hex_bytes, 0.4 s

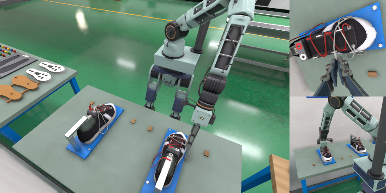R 204 585 296, -21 89 -40, 41 45 79, 4. Base. Camera 698, 1 71 71, 100 -2 0

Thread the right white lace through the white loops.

60794953B756763555FFE800800800
